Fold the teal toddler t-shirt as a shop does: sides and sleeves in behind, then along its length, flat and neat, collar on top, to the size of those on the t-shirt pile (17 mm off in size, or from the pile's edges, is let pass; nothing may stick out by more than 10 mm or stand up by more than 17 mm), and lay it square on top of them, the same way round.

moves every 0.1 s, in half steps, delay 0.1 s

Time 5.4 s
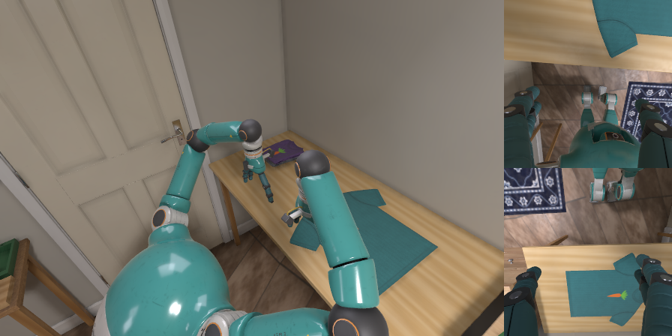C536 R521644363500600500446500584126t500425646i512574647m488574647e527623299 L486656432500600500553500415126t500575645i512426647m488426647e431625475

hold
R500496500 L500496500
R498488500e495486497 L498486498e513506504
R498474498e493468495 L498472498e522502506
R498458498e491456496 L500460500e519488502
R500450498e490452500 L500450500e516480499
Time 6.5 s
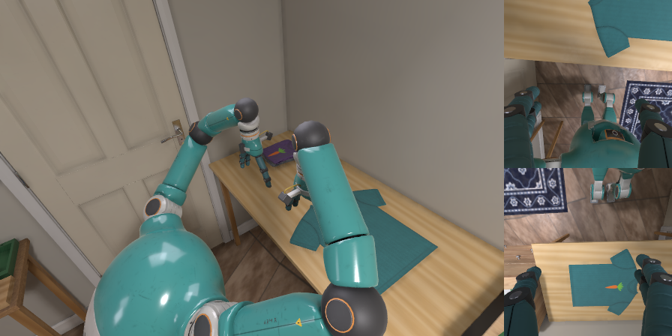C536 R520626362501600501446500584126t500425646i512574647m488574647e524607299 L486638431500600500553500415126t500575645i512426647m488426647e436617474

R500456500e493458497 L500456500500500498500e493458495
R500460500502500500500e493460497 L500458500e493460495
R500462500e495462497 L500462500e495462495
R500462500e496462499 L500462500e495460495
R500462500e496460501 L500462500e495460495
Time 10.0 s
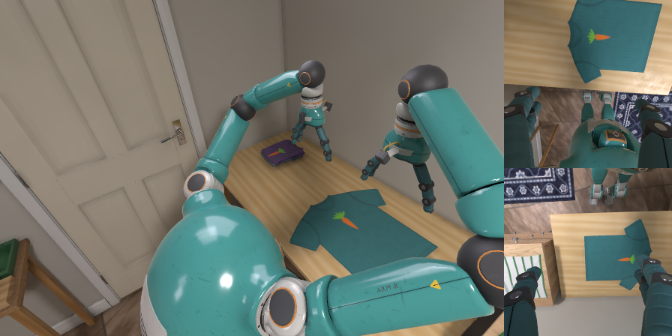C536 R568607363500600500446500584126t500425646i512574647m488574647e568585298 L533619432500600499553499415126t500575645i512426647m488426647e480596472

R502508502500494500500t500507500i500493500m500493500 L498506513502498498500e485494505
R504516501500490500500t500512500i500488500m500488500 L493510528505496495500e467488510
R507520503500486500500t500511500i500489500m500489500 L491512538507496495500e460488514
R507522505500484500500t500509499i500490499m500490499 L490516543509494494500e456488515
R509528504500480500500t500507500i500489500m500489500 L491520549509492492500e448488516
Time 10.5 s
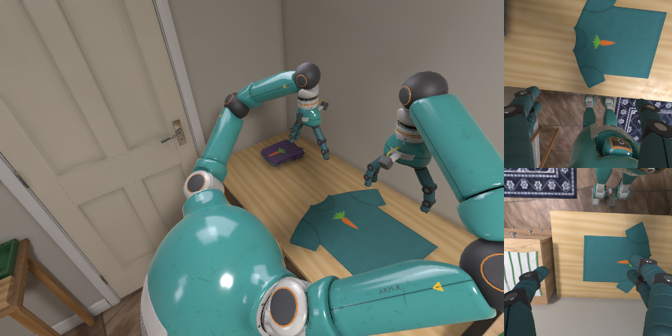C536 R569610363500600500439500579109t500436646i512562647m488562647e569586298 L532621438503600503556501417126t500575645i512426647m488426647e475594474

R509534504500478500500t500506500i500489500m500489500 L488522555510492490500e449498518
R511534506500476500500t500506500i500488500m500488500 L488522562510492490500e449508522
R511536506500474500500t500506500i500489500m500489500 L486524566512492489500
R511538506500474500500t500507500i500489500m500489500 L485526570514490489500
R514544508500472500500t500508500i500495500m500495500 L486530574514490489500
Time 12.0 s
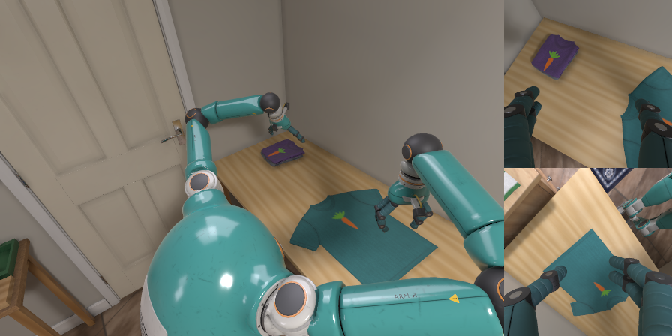C536 R580646369500600500400500508058t500462645i512537646m488537646e579603296 L520645501527584546580507440126t500575645i512426647m488426647e432609487

R514546508500468500500 L483532581516488487500
R514546508500468500500 L485530578516488487500
R515544505500470500500 L485530578516488487500
R515542505500472500500 L486530576514490487500
R513540506500472500500e505512503 L487528570514490489500
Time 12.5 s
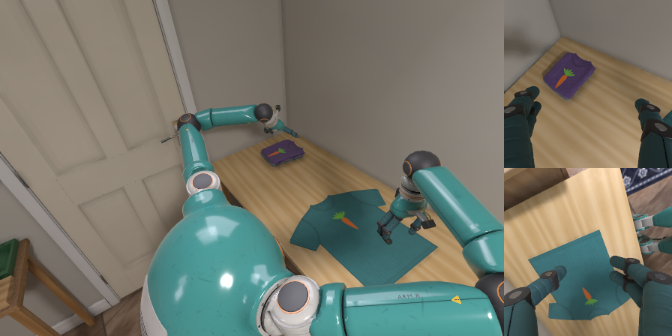C536 R584659371499600500402499478059t500461645i512537646m488537646e582609297 L515654524531573561587505450126t500575645i512426647m488426647e423613486

R511540506500474498500 L486528566514490489500
R511536506502476498500 L488524563512492489500
R509532506502478500500 L489522557510492490500
R509528504500480500500 L490520551511492492500
R509526504500482500500 L492518544509494494500
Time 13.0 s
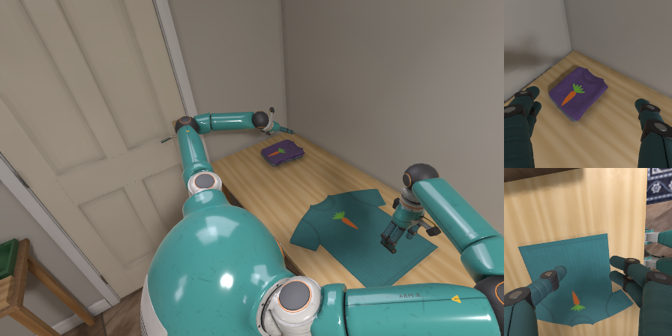C536 R587669373500600500410500456059t500461645i512537646m488537646e583613298 L512661542532563571591502458126t500575645i512426647m488426647e420616486

R507522503500486500500 L493516538507494495500
R505518503500488500500 L494512532505496495500
R502510502 L497506517504498497500
hold
L500500500
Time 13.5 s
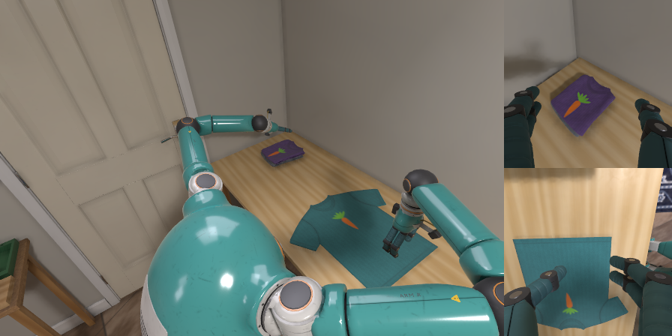C536 R589674374500600500416500446059t500461645i512537646m488537646e584616299 L510664550531558576592500462126t500575645i512426647m488426647e420617487

hold
Rt500504500i500496500m500496500 L500500498t500496500i500504500m500504500
R500504500i500497500m500497500 L504500487496498499500t500488500i500512500m500512500
R500508500t500514498i500489499m500489499 L508500476493494497500t500488500i500512500m500512500
R500512500t500503500i500497500m500497500 L514500467489492498500t500490500i500511500m500511500e517492503
R500514500t500514497i500489498m500489498 L515502462487492498500t500493500i500511500m500511500
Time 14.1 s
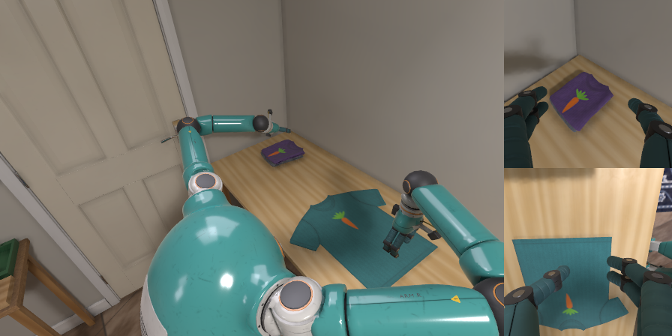C536 R589675373500600500415500447045t500469645i512532646m488532646e584616299 L511664546530560574593498464109t500564646i512438647m488438647e421617487

R500516500t500495501i500503501m500503501 L516500458487490498500t500494500i500511500m500511500
R498518500t500495501i500503501m500503501 L516506454485488499500t500494500i500511500m500511500
R498518500 L519506450483488497500t500494500i500511500m500511500
R498520500 L520508445481486498500t500493500i500511500m500511500
R498522500 L521508443479484498500t500492500i500511500m500511500
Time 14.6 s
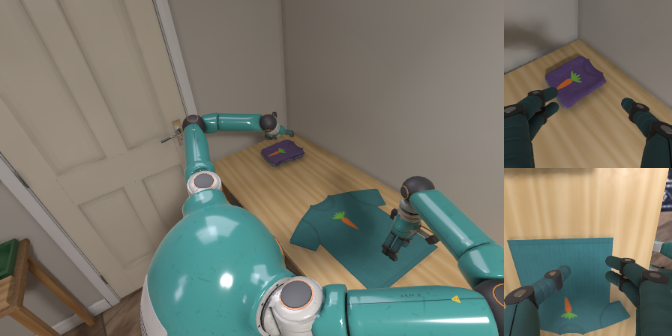C536 R588680374500600500415500447049t500466646i512532647m488532647e585619299 L516666532523571567597491477082t500554646i512455647m488455647e429616488

R500522500 L521510441479484498500t500492500i500512500m500512500
R500524500 L521514439479484496500t500491500i500505500m500505500
R498524500 L520516437477484496500t500491500i500505500m500505500
R498526500 L520518435477484496500t500491500i500504500m500504500e537494501
R498526502500502502500 L522520435475482497500t500490500
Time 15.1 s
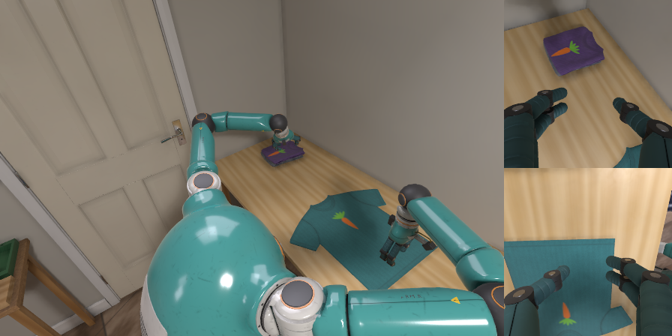C536 R588686374500600500415500447050t500466646i512533647m488533647e585621300 L522669516516582555599485493061t500542646i512464647m488464647e436616490

R498526500e502504508 L522522435475482497500t500493499i500507499m500507499
R498526500500500500500 L520526435475482497500t500498500i500501500m500501500
R498528500 L520528433475480497500t500498500
R498530500 L520528435475480497500t500499500i500498500m500498500
R500528500 L520528435475482497500
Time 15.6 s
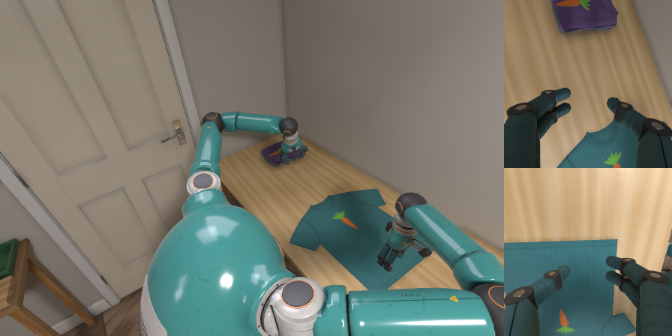C536 R588694374499600500415499447050t500466646i512533647m488533647e586623301 L527676497511592538597483515050t500535646i512468647m488468647e447616490

R498528500 L518528435475482497500
R498528500 L518530435477484498500e528506499
R498526500498502500500 L518532433480486502500e538508497
R498526502 L517536429484486503500e544510496
R498528502 L516540428485486505500
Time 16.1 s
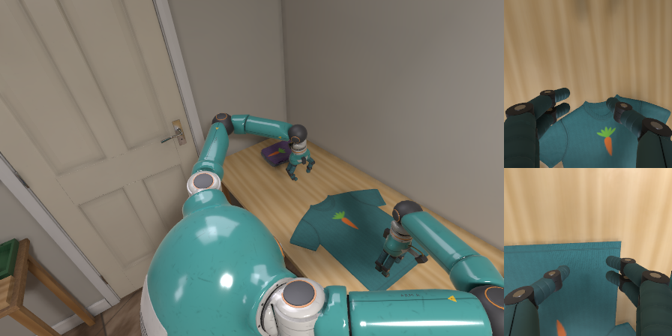C536 R587701374499600499415499448050t500466646i512533647m488533647e587627302 L532685479507598519593487533049t500534646i512467647m488467647e456619490

R498526500 L515542432487488505500
R498524500 L514544436487488505500
R498524500 L512546445487488505500
R500524500 L512546455486490503500
R498522500 L508546466488490502500
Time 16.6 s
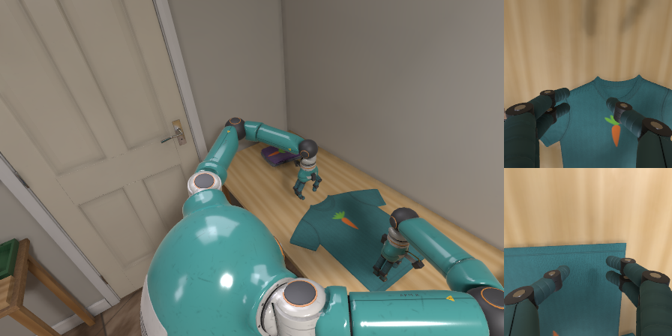C536 R587708374499600499415499448050t500466646i512533647m488533647e587630303 L536697461501600507589496545049t500534646i512467647m488467647e468624488

R498520500500500502500 L506544476489490504500
R498518500 L502544487491492504500
R500518500 L501542496494496501500
R500516500 L500540500
R498514500 L500538500e506512499
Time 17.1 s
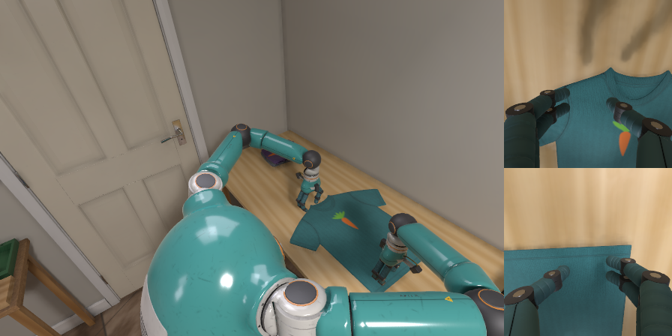C536 R587714374498600499415498448050t500466646i512533647m488533647e587634304 L537710456498600499586502551049t500534646i512467647m488467647e472633488

R498512500 L500534500
R500510500 L500528500
L500516500
hold
L500500500
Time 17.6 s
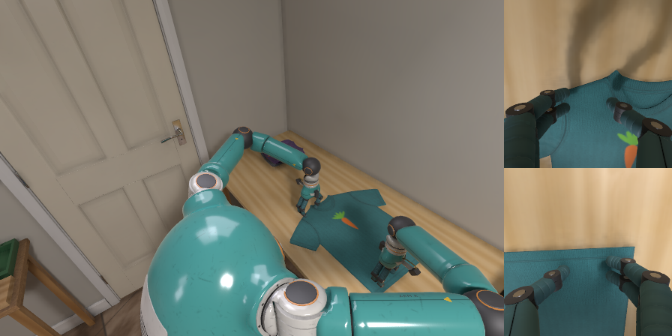C536 R586716374498600499415498448050t500466646i512533647m488533647e587635304 L537716456499600499586502551049t500534646i512467647m488467647e473635487

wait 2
R500504500 L500504500
R500508500 L500508500
R500510500 L500508500
R500508500 L500508502
R500508500 L500508500
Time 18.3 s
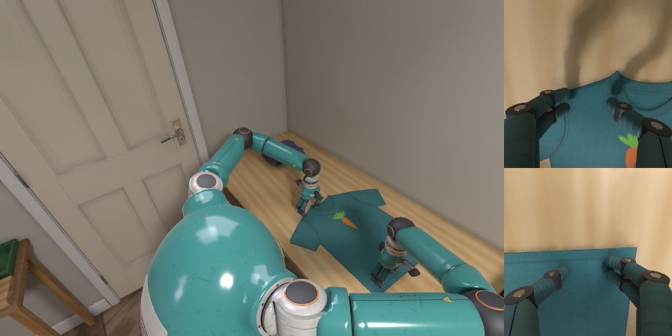C536 R586718375498600499415498448050t500466646i512533647m488533647e588636304 L537717456499600499586502551049t500534646i512467647m488467647e473636487

R500508500 L500508500
R500510500 L500508500
R500510500 L500508500
L500506500
hold
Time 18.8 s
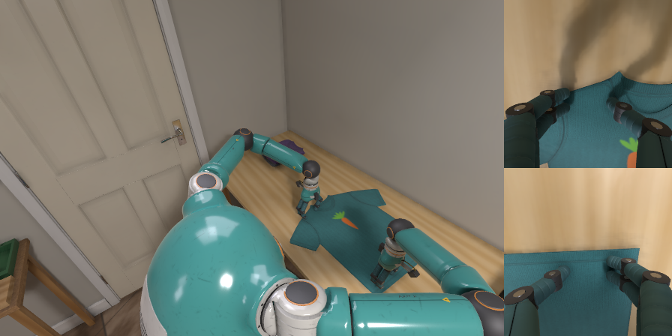C536 R587719375499600499415499448049t500467645i512533647m488533647e588637305 L537719456499600499586502551049t500534646i512467647m488467647e474637487

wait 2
L500504500
L500506500
Rt500498501 L500508500
L500510500
hold
Rt500498500
Lt500501500
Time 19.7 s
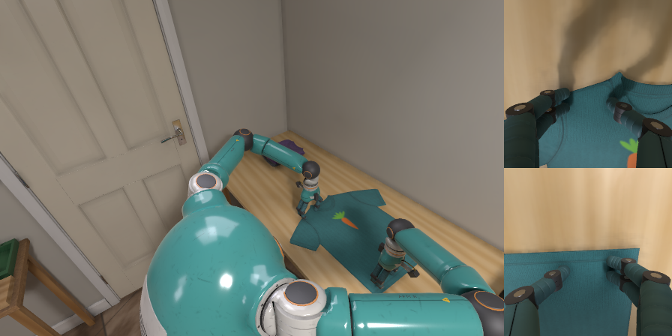C536 R587719375499600499415499448050t500466645i512533647m488533647e588637305 L537720456499600499586501551050t500534645i512467647m488467646e474637487

hold
Rt500503501i500496500m500496500 Lt500496500i500504500m500504500
Rt500504500i500495500m500495500 Li500505500
Rt500505500 Lm500504500
Rt500505500i500495500m500495500 Lt500496500i500505500m500504500
Rt500505500i500495500m500495500 Lt500496500i500505500m500504500
Rt500505500i500495500m500495500 Lt500496500i500505500m500504500
Rt500505500i500495500m500495500 Lt500496500i500505500m500504500
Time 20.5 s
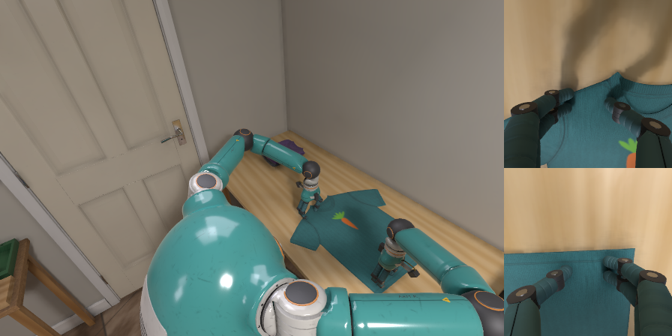C536 R587719375499600500415499448040t500470645i512528647m488528647e588637305 L537720456499600499586501551042t500531645i512474647m488470646e474637487

Rt500505500i500495500m500495500 Lt500496500i500505500m500504500
Rt500505500i500495500m500495500 Lt500496500i500505500
Rt500505500i500495500m500495500 Lt500499500i500505500m500504500
Rt500505500i500496500m500495500 Lt500501500i500505500m500504501
Rt500505500i500496500m500495500 Li500505500
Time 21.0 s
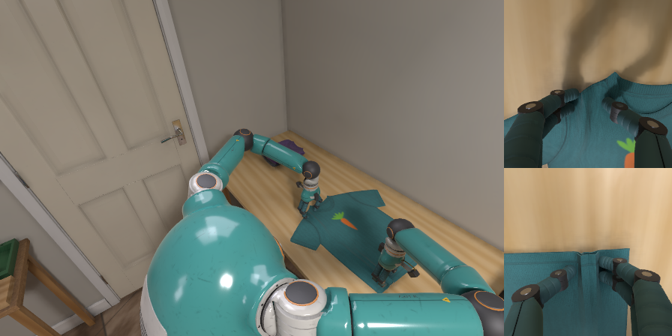C536 R587719375499600500415499448029t500476645i512521646m488521646e588637305 L537720456500600499586501551033t500528645i512480647m488474646e474637487

Rt500504500i500496500m500495500 Li500505500m500504501
Rt500504500i500496500m500495500 Li500505500m500505500
Rt500504500i500496500m500495500 Lt500501500i500505500
Rt500504500i500496500m500495500 Li500505500m500505500
Rt500504500i500496500m500495500 Li500505500
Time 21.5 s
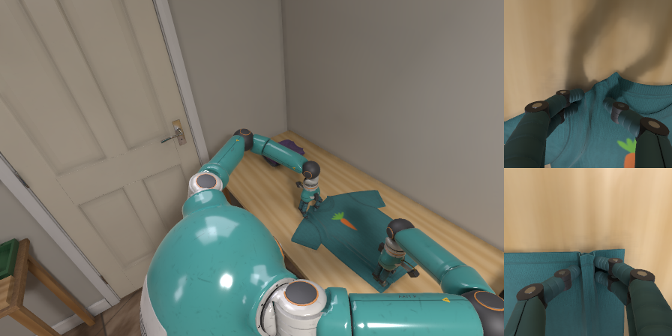C536 R587719375499600500415499448016t500481645i512515646m488515646e588637305 L537720456499600499586501551028t500529645i512488647m488480646e474637487

Rt500504500i500496500m500495500 Lt500501501i500505500m500504501
Rt500504500i500496500m500495500 Li500505500m500504501
Rt500504500i500496500m500495500 Li500506500m500504501
Rt500504500i500496500m500495500 Li500506499m500505500
Rt500504500i500496500m500495500 L500510502i500506499m500505500
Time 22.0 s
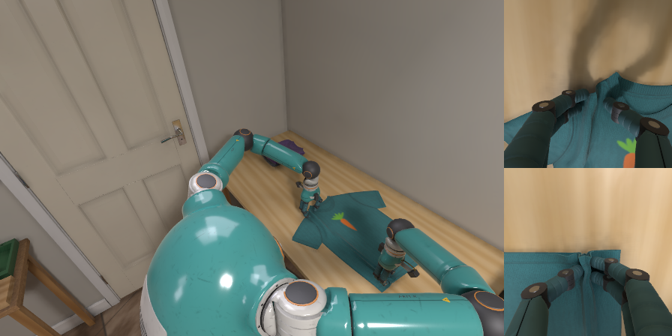C536 R587719375499600500415499448007t500485645i512511646m488509646e588637305 L537720456499600499586501551023t500530645i512494647m488485647e474637487

Rt500504500i500496500m500495500 Li500504500m500505500
Rt500499500i500496500m500495500 Lm500504500
Ri500496500m500494500 Lm500504500
Ri500495500 Lm500504501
Ri500495500m500499499 Lm500504501
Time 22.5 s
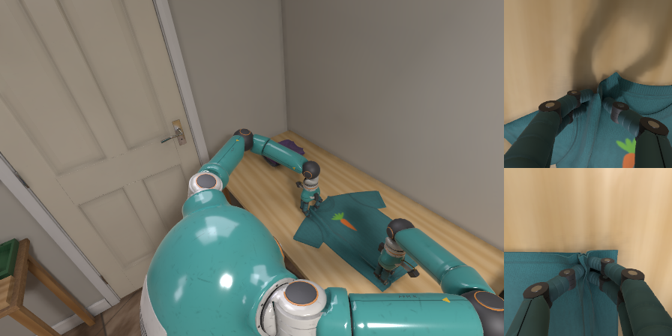C536 R586719375499600500415499448003t500485646i512506647m488504647e588637305 L537720456499600499586501551016t500529645i512499647m488492646e474637487

Ri500495500 Lm500504500
Rt500506498i500496498m500494498 Lm500505500
Rt500517492i500488493m500485493 Lm500504500
Rt500527485i500481488m500477488 Lt500496499i500504498m500502499
Rt500529483i500479487m500476486 Lt500483495i500513493m500509494
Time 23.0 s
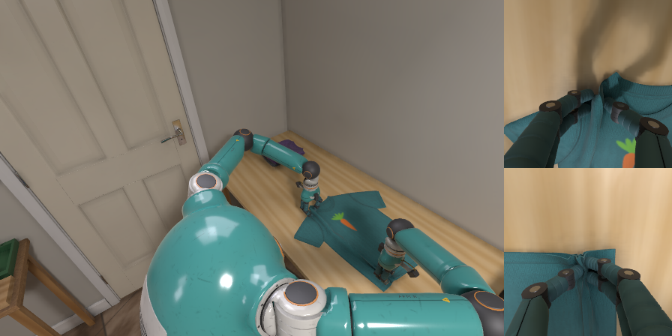C536 R586719375499600499415499448000t500486645i512503646m488502646e588637305 L537720456499600499586501551013t500529645i512500647m488498646e474637487

R500508498t500528484i500481489m500477487 Lt500473490i500520488m500517490
Lt500472488i500519488m500518489
hold
Lm500515492
hold
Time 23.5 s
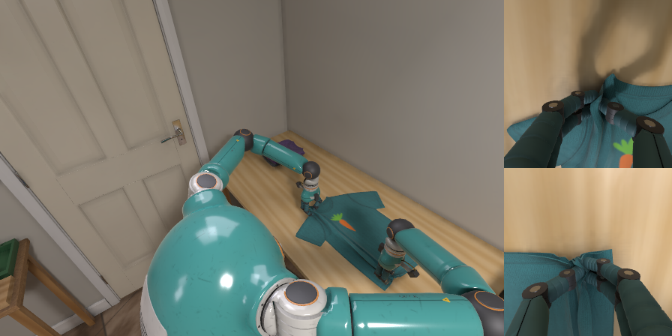C536 R586719375499600500415499448000t500487644i512501645m488501646e588637305 L537720456499600499586501551000t500520643i512505644m488504643e474637487

hold
hold
Lt500476490
hold
Lm500515491
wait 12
R502500498e500492502 L498498500
R502490498 L496488501
R504480499500502498500 L498478500t500476489
R504470501 L498470500502498500500
R504466501 L498466500502498498500
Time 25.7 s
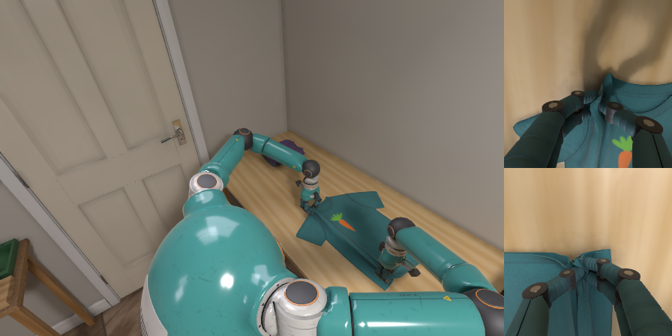C536 R587717375499600499414499448000t500487644i512501645m488501646e588635305 L537718456499600499586502551000t500520643i512505644m488504643e473636487

R504464501 L498464500
R502460500 L496462501
R502458500502500498500 L498456500
R500456500 L500454498
R500454500500500500500 L498454498e494472499
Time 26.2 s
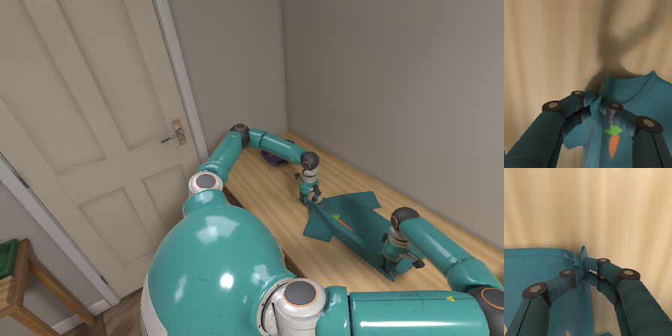C536 R588705375500600500414500448000t500487644i512501645m488501646e587629302 L536706456500600500585500552000t500520643i512505644m488504643e470630488

R500452500 L498452500
R500450500 L498450500
R500450498e495472495 L498450498
R500450500 L498450498
R500452498 L498452500
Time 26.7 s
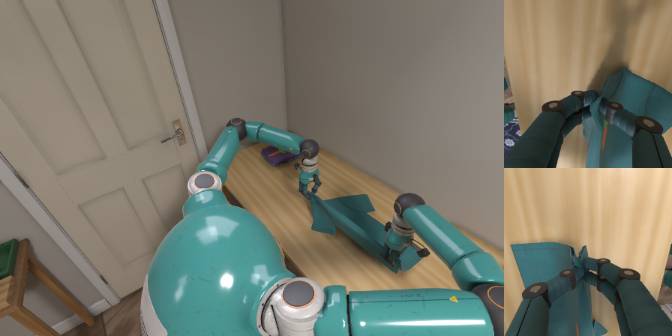C536 R588692375500600500414500448000t500487644i512501645m488501646e586623301 L536693456500600500586500552000t500520643i512505644m488504643e469624488

R500454500 L500452500
R500454500 L500454498
R498456498 L498456500
R498458498 L498458500
R500462498 L500462500
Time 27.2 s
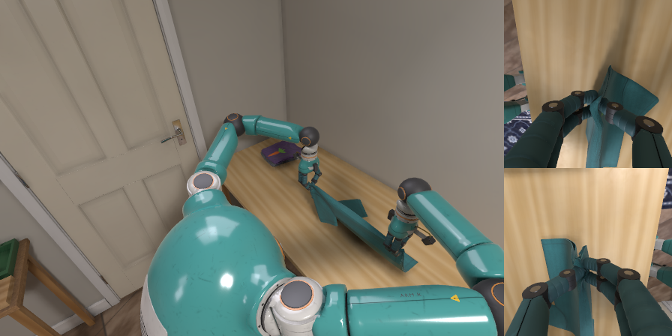C536 R587678374500600500414500448000t500487644i512501645m488501646e585617300 L535679456500600500586500552000t500520643i512505644m488504643e467618487

R500466500 L500468500
R498470500e496484499 L500470500
R498476498e496486501 L500474500
R500480498e496486501 L500480500
Re498494502 L500490500
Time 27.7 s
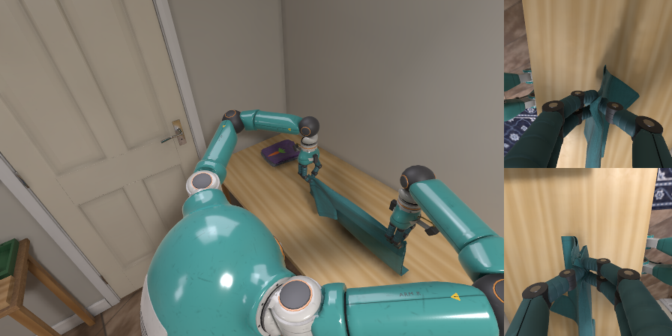C536 R587670374500600500414500448000t500487644i512501645m488501646e584614300 L535671456500600500586500552000t500520643i512505644m488504643e467615486

R500496500
hold
hold
hold
hold
hold
